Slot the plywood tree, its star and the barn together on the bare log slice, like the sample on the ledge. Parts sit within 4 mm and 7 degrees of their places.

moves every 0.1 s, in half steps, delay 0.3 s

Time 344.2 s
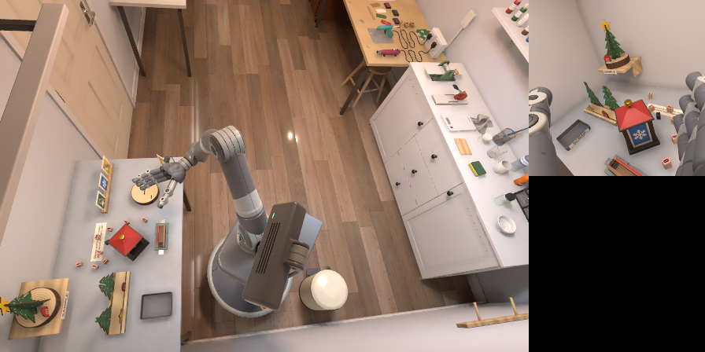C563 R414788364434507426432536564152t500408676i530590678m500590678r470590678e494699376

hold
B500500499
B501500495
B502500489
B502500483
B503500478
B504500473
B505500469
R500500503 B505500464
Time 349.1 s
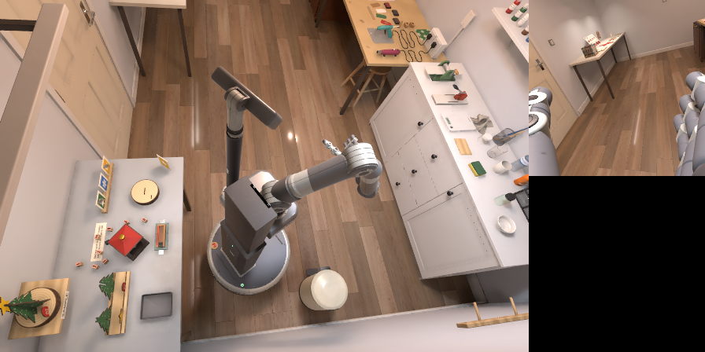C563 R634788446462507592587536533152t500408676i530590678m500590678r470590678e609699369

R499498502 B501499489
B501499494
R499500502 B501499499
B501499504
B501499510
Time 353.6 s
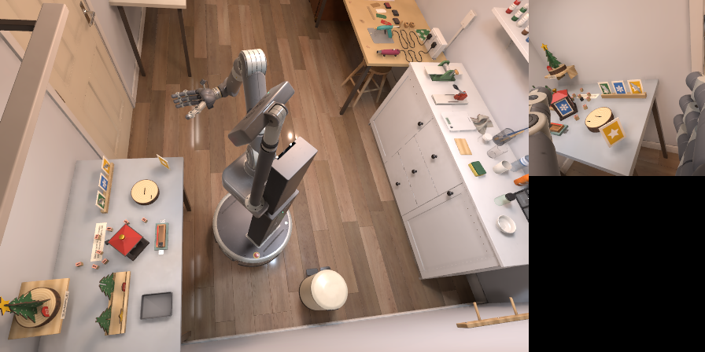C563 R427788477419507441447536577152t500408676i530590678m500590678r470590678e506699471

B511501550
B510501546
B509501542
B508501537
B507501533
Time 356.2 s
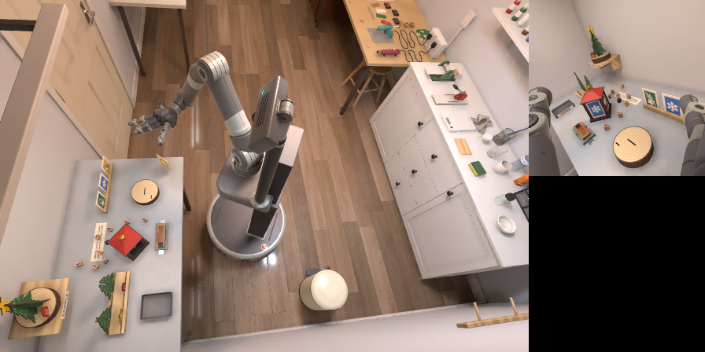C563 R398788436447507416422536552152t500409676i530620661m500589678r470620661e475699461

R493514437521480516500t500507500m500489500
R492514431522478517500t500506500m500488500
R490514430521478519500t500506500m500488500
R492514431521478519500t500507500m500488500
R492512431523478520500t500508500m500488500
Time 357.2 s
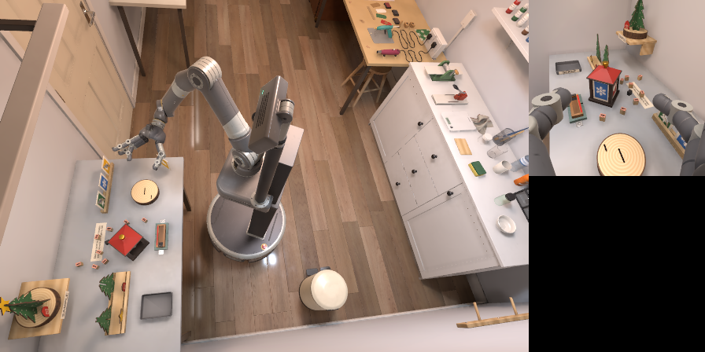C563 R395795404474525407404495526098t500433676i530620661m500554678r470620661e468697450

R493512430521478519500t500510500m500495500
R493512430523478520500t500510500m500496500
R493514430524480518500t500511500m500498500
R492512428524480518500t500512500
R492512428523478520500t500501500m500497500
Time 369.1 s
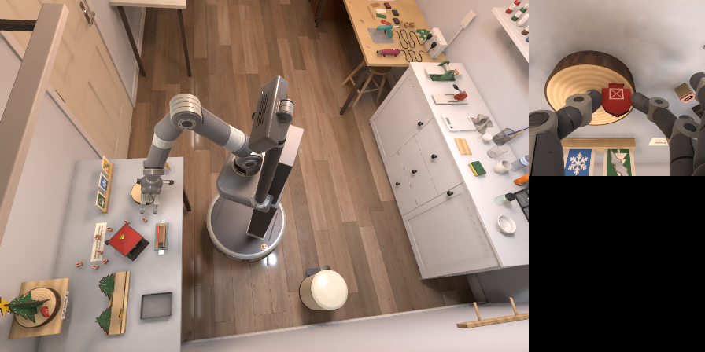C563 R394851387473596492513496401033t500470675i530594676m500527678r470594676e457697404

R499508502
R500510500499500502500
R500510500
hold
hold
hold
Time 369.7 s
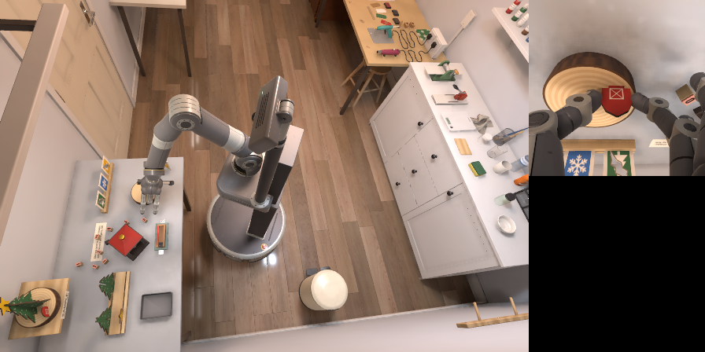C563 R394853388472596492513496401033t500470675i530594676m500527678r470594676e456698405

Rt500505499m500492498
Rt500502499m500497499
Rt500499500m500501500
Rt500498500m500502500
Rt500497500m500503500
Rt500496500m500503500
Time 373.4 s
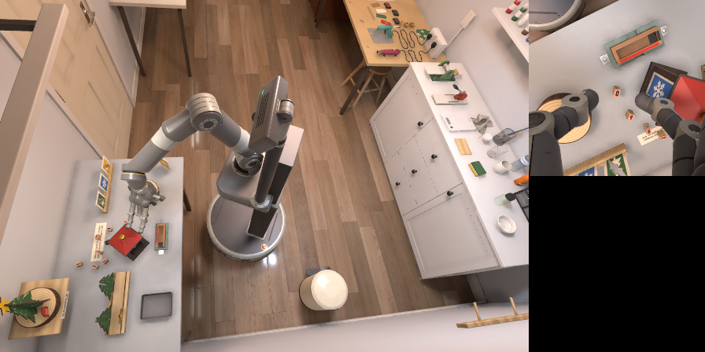C563 R407821355504598480460483410044t500465676i530616664m500533678r470619662e473689398

R493492440481530485500
R493494440480530487500
R488492440480528487500i500505496e483512492
R480492440478528489500i500505496
R476494439480530490500i500505496
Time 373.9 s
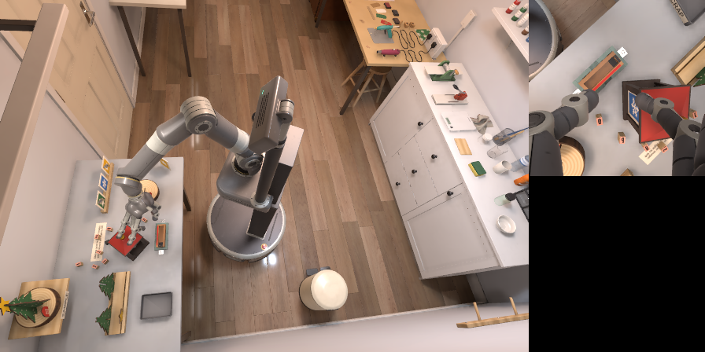C563 R408819338510592463434478428044t500465676i530617663m500533678r470625657e468692397

R473494439479530491500i500505496
R469494439478530493500
R462492438478530493500
R457492437479530494500i500502498
R454494438478530496500
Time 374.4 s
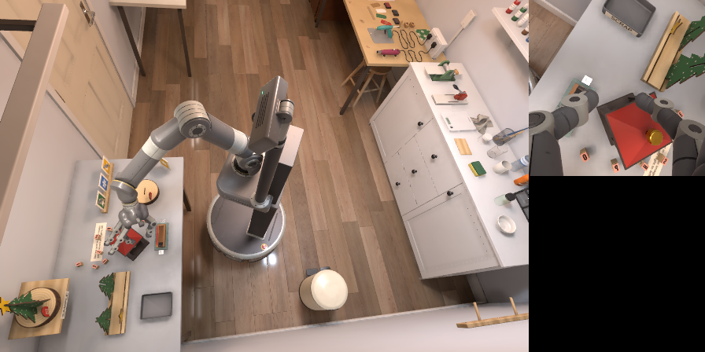C563 R402817320507582443415475454044t500465676i530623658m500533678r470625657e462696395

R453494437477530497500
R449494438478532499500e475522493
R450492437478532499500e474524491
R453492437477530500500e471526495
R452494441479530501500e470528500
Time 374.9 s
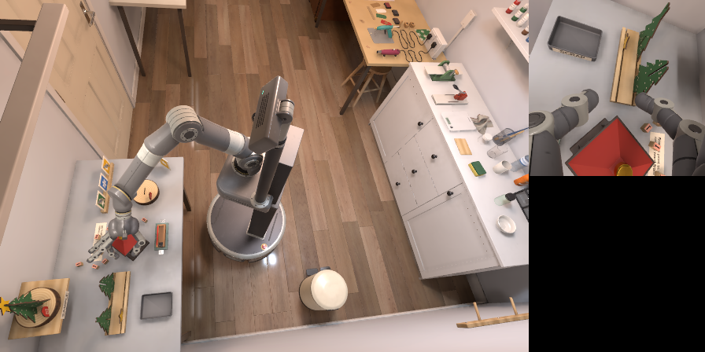C563 R389815302493569428404475485044t500465676i530623659m500533678r470625657e455702393

R456496446482528501500e468530503
R460498447482526501500e475530486
R462508451483526502500e487528460
R467520457485522504500
R481532475492514504500
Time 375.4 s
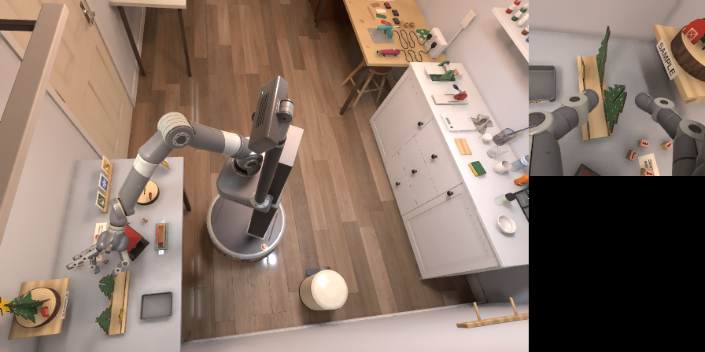C563 R376813285473555421404476516044t500465676i530623659m500533678r470625657e447710391

R492534494
R500520503
hold
hold
R500500500
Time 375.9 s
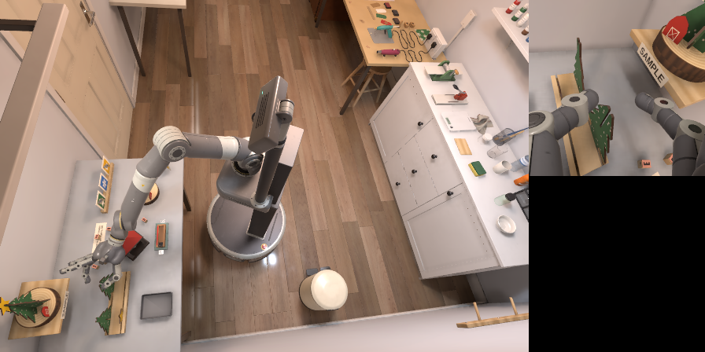C563 R370819277462548421408477530044t500465676i530623659m500533678r470625657e445716382

R500504500t500505500i500502498m500494500
R500510500
R500518503
R500526503498500499500t500504500m500494499
R502530501t500504500m500494500
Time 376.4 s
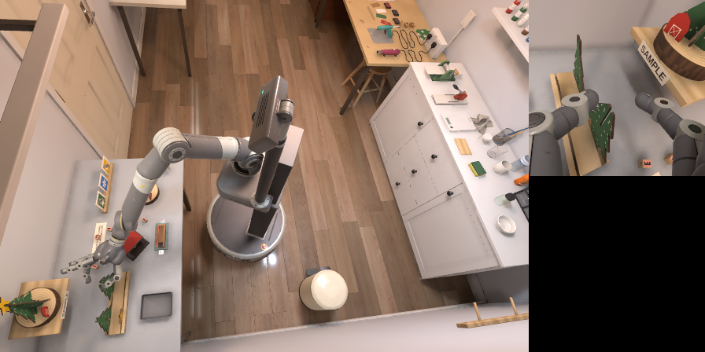C563 R370820278462548421408477531040t500467676i530623659m500531678r470625657e445716381

R500530500t500504500
R500530500t500504500m500495500
R500528500t500504500m500495500
R500526500t500504500m500495500
R500522500t500504500m500495500
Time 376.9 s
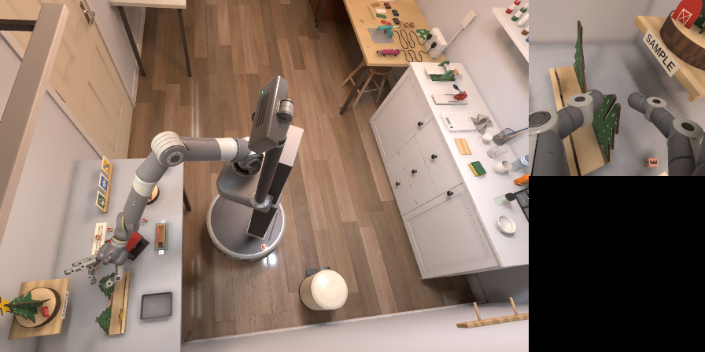C563 R370828278462548421408478531026t500473676i530622659m500523678r470625657e443721379

R500514500t500504500m500495500
R500508503t500504500m500495500
Rt500504500m500495500
Rt500504500m500495500
Rt500504501m500494500
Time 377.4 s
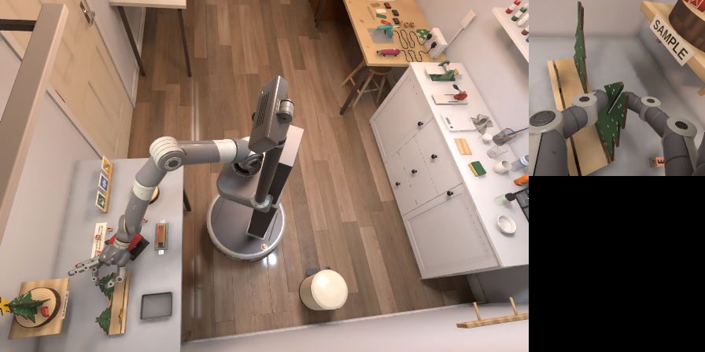C563 R370833278462548421408478531014t500478676i530622659m500516678r470625657e441724377

Rt500504501m500494500
Rt500505500
Rt500505498i500502498m500492496r500499500
Rt500511494i500499501m500481490r500496503
Rt500518491i500495504m500471483r500493506
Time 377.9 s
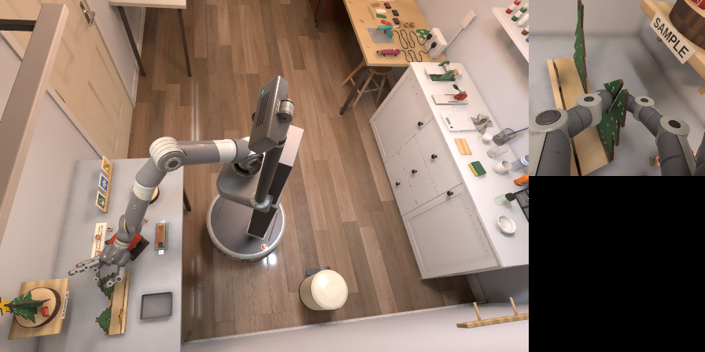C563 R370834278462548421408477531003t500483677i530622659m500510679r470625657e441724377

R500498500t500518491i500492506m500471483r500492506
R500498500500500500500t500518492i500491507r500492506
Ri500492506r500492506
Ri500492505r500492505
Rm500471484r500492505
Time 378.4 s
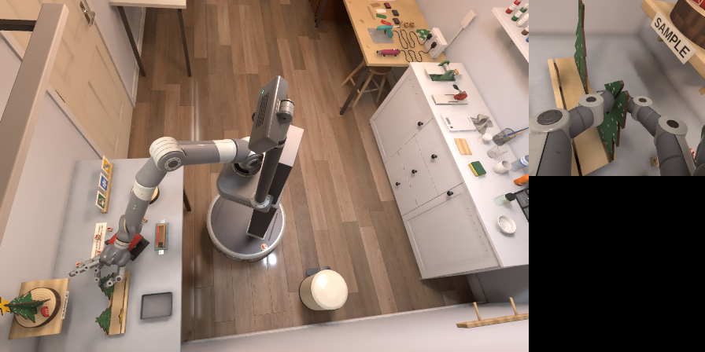C563 R371834278462548421407478530000t500485675i530616665m500507678r470617663e441724377

R500498500500496497500i500496503r500492505
R497496500500490493500i500494504r500492505e478512536
R496494502500486490500i500494503r500492505
R493494502500482490500i500499500m500472484r500492504e479516527
R497496500500480490500i500500499
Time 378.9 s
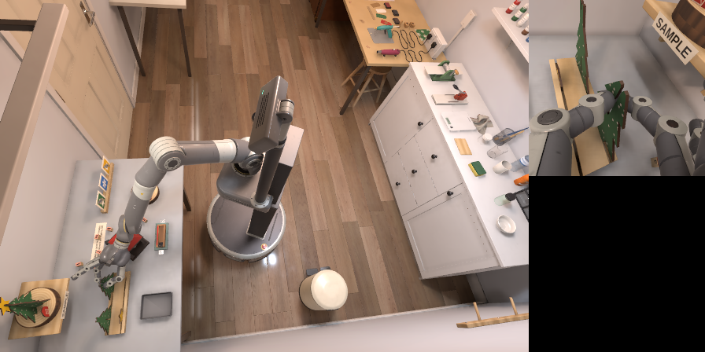C563 R371834278465549420406479528000t500486675i530607671m500507678r470606671e439726381

R497498500500478487500i500497501e495518486
R494496501501474483500t500518492r500497501
R500476500502476484500i500494503
R505446504503484490500i500495502
R516416505501492496500
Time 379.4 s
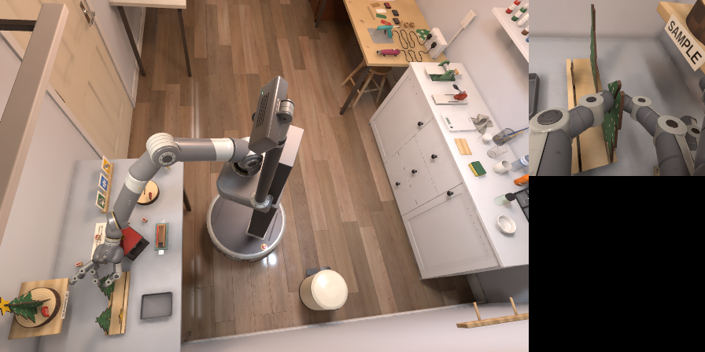C563 R370833278486551415401490510000t500485675i530601673m500506677r470597675e435731382

R528400503
R529398505
R530398507
R525404524
R515410544e543442525
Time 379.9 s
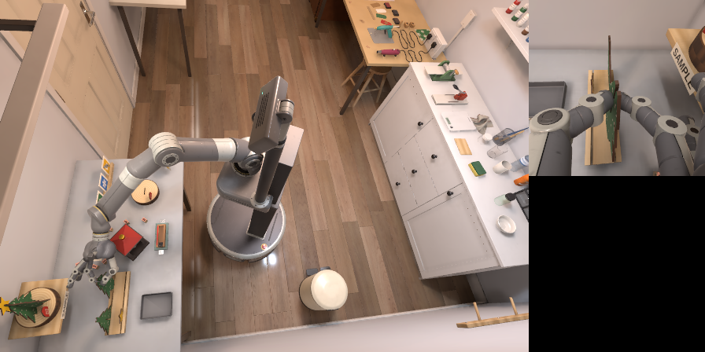C563 R374813278498553415400496500000t500485675i530595676m500506677r470595676e443718383

R498428569500498500500e533454533
R485450586e518468539
R471472598
R465486602
R467496603499498502500
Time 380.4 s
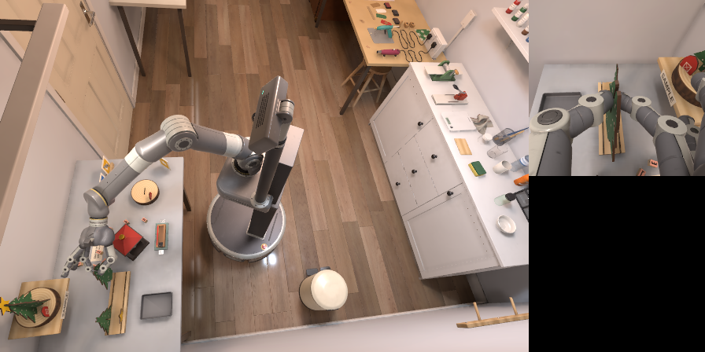C563 R378791288498553415400496500000t500485675i530595676m500506677r470595676e453705389

R471500604
R480500605m500474485
R487500606500500500500
R496500605
R503500605
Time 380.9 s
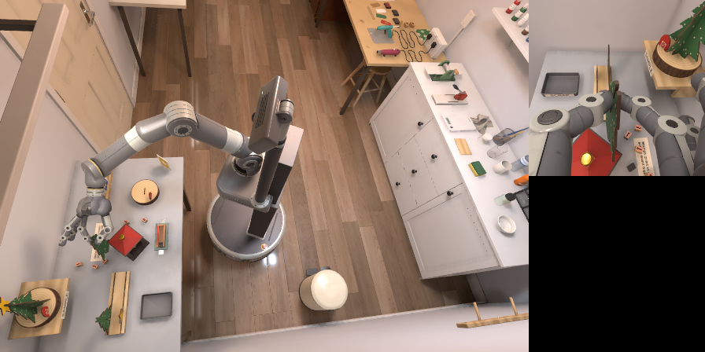C563 R369787318498553415400495499000t500485675i530595676m500506677r470595676e452701404

R509500604
R514500604e512490534
R521500604500498500500
R524500604
R527502603
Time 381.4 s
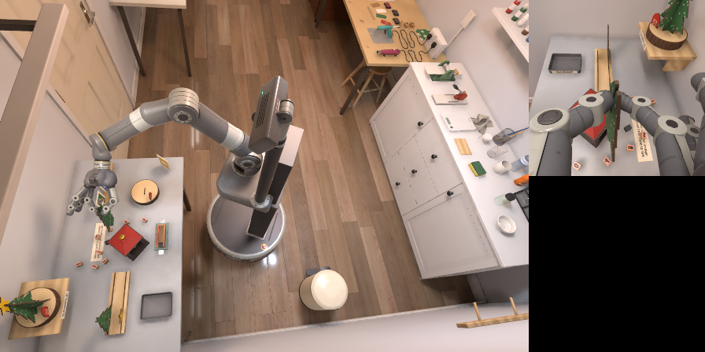C563 R369787348497552415400494500000t500485675i530595676m500506677r470595676e455698415

R530502603500500500500
R531510599
R529522597500498500500
R523544588500498500500
R522568574
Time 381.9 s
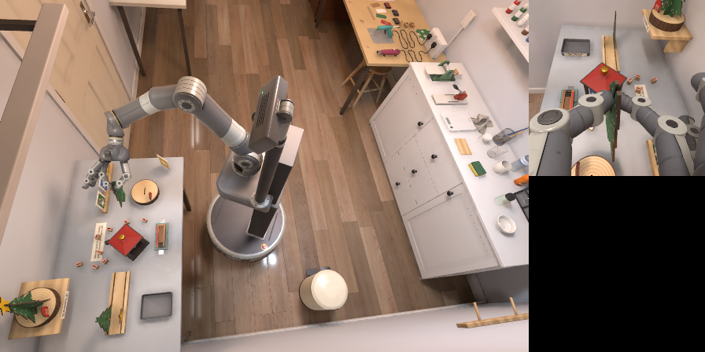C563 R375787373497552415400494500000t500485675i530595676m500506677r470595676e459696424

R517582551e467532527
R508586529e461536518
R504576515
R502556507
R502530501502500501500
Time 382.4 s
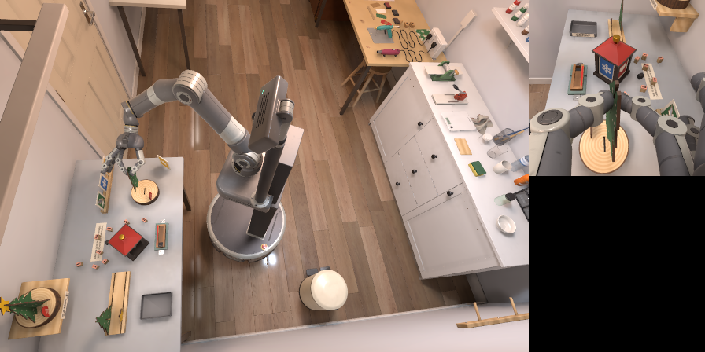C563 R382804396497552415400493499000t500485675i530595676m500506677r470595676e453703435

R501512498
Rt500519491m500475486
hold
hold
R500508500500502500500
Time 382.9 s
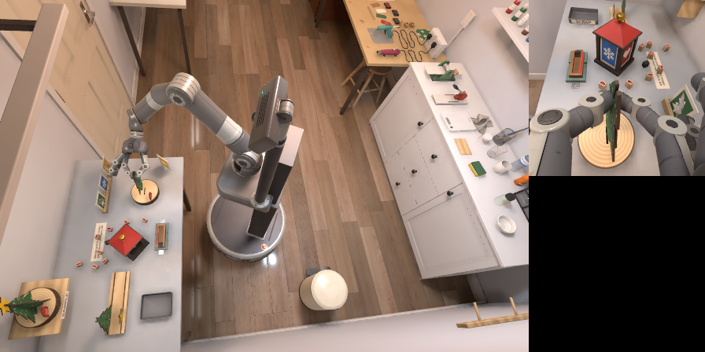C563 R383814397497552415400493499000t500485675i530595676m500506677r470595676e450707437

R500522500500504500500
R502536501499508502500
R503544500499510502500
R503542500502508501500
R501534498502504501500
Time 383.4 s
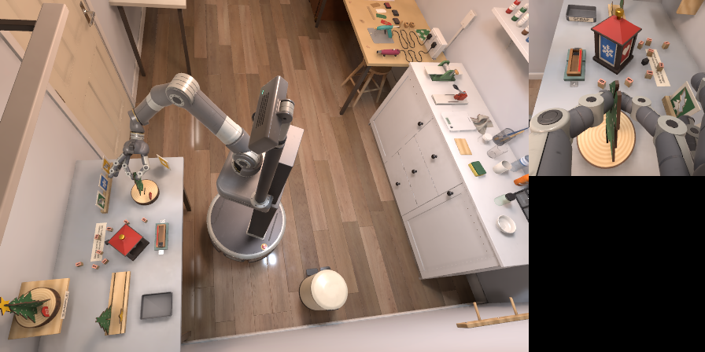C563 R382818397495552415400493501000t500485675i530595676m500506677r470595676e449707437

R501522498
hold
R500500500
hold
hold
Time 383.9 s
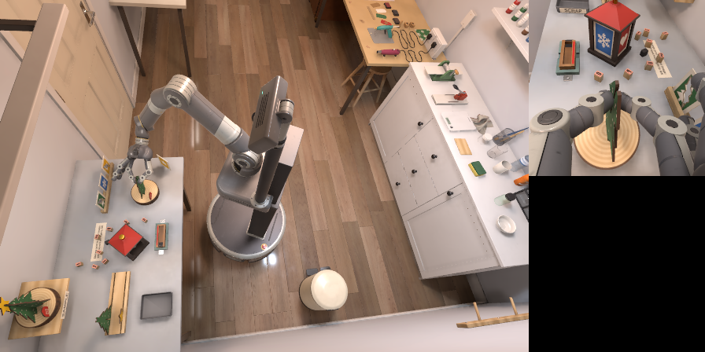C563 R383827397491552415401492506000t500485675i530595676m500506677r470595676e446711439

R500502500
R500506500
R500510500
R500510500
R500510500
R500510500
R500510500
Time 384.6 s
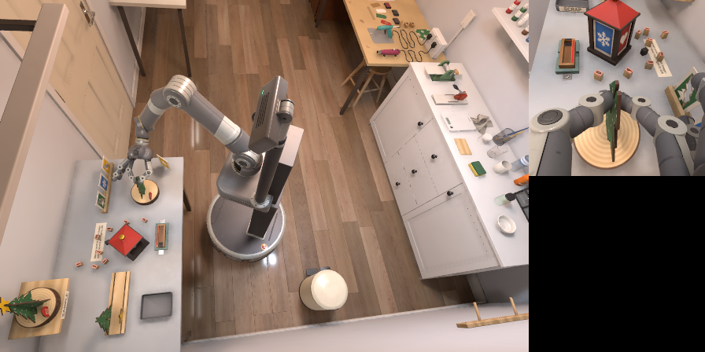C563 R383828397491552415401492506000t500485675i530595676m500506677r470595676e445712439

R502510501
R502510501
R500510500
R500506500
hold
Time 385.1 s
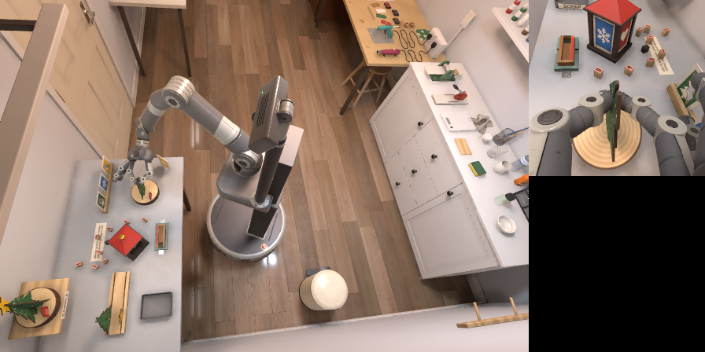C563 R383831397491552415401492506000t500485675i530595676m500506677r470595676e444714440

hold
hold
hold
hold
R500500500
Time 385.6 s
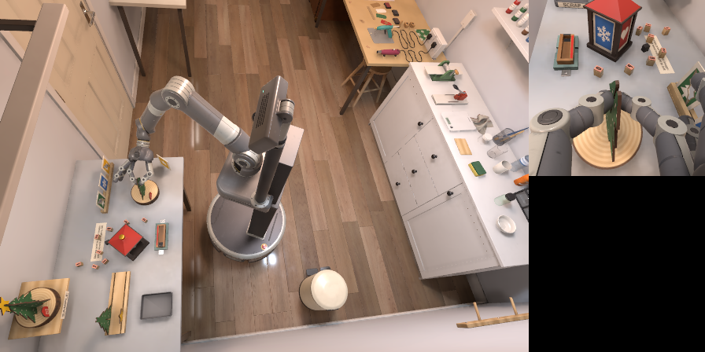C563 R383832397490552415401492506000t500485675i530595676m500506677r470595676e443715440

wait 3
Rt500516493m500480490
R500502500t500506498m500492497
R501502498t500499500m500501500
Rt500498500m500502500
Rt500497500m500503500
R500502500t500496500m500503500
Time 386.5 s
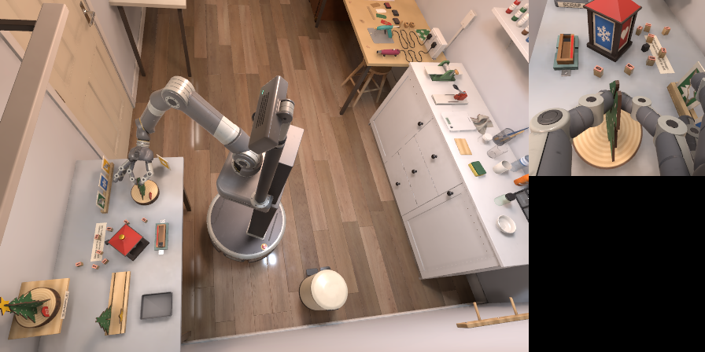C563 R383832397491552415401492506000t500485675i530595676m500507678r470595676e443715440

Rt500493500i500513493m500509500r500514493
R500500500t500495500i500517491r500517491
Rt500499500i500517490r500517490
Ri500515490r500516489
Ri500513490r500514490
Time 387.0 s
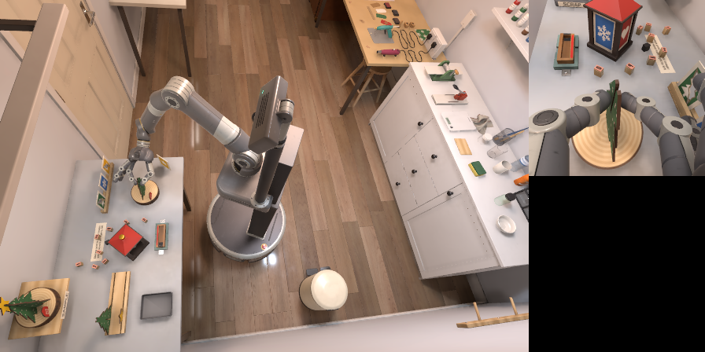C563 R383832397491552415401492506013t500478675i530604671m500515678r470605671e443715440

Ri500510492r500511492
Ri500507494r500506495
hold
hold
R500472500t500495500m500506500r500502498
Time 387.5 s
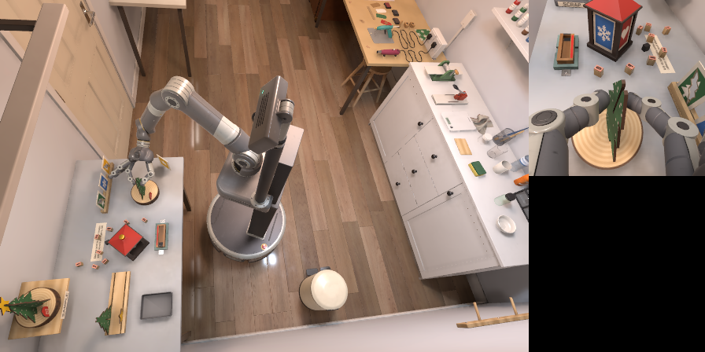C563 R383832397491552415401492506015t500479675i530622659m500518678r470624658e443715440

R500442500
R502432501r500503497
R500434500
R498434499497500500500
R502442497500500497500
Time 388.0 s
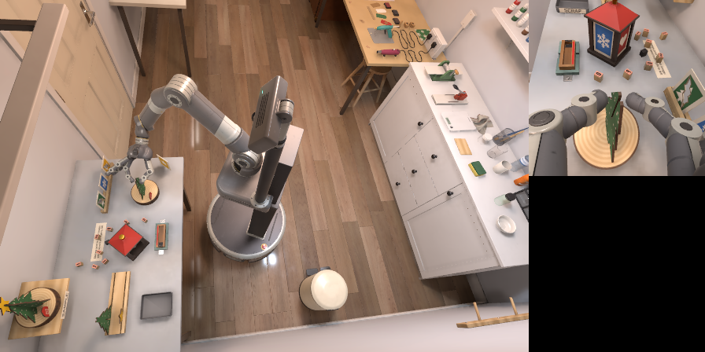C563 R383822397490552415401492506024t500475675i530624657m500523678r470622659e448708438

R512480491508496489500
R519520482518492483500
R519534479523494480500
R519528482525496481500
R518520486526496485500
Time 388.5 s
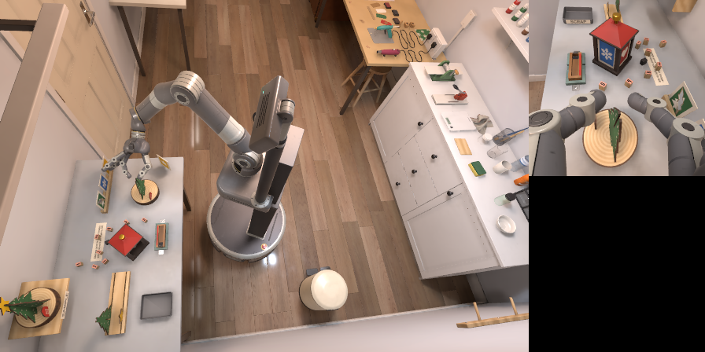C563 R385814395496558419400498504026t500475675i530624657m500524678r470622659e454702433

R513516490527498488500
R509510492527500491500
R508504493527500491500
R502500494528502493500
R498498493527504498500
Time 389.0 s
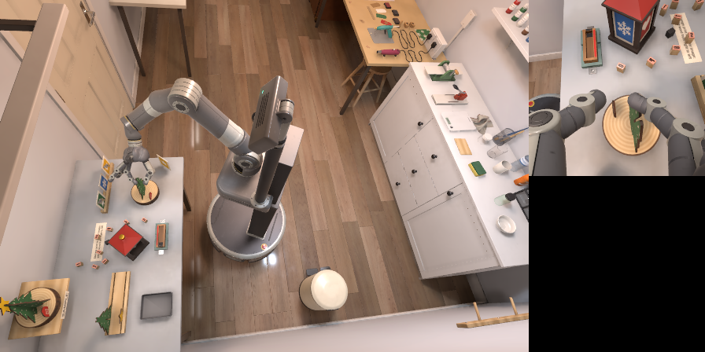C563 R390820392507576435401512503026t500475675i530624657m500524678r470622659e455699422

R495494494526504499500
R492490494524504501500
R485486494525506504500
R483484489525508507500
R480480487524508508500
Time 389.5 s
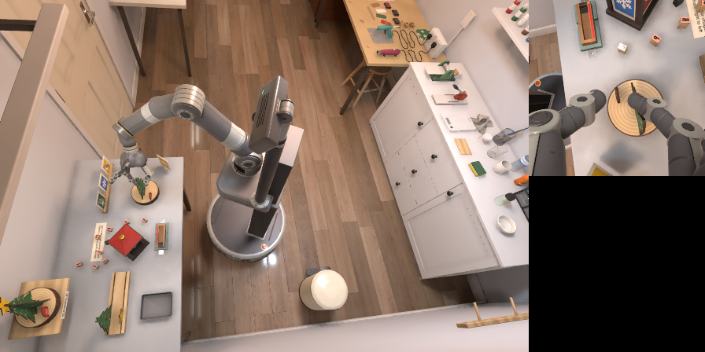C563 R389819390508589455401514510026t500475675i530624657m500524678r470622659e459695412

R475478483520508510500
R472476481519508512500
R469474479519508515500
R468472473516508515500
R466470469514508518500e524494465
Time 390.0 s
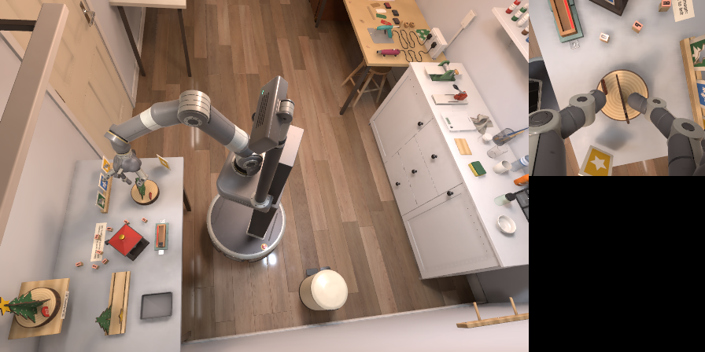C563 R382814387497597474402503520026t500475675i530624657m500524678r470622659e466692403

R462468464513508520500
R464466458510508520500
R462466454507508520500
R462466451506506522500
R462466441503506522500
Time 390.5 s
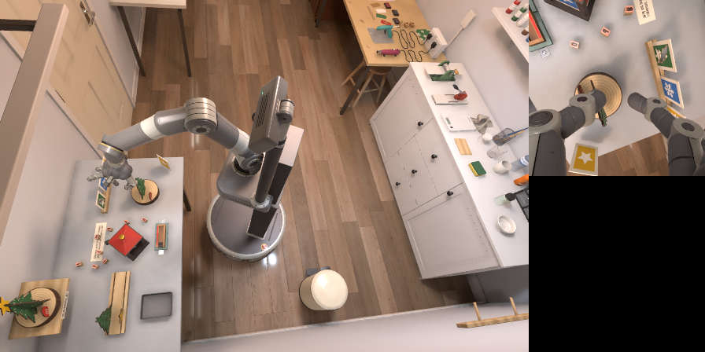C563 R372805378479597487405484527026t500475675i530624657m500524678r470622659e472690395

R464466438500506523500
R465466433497504523500
R466466429496502525500
R468468423495502524500
R471470415491500521500
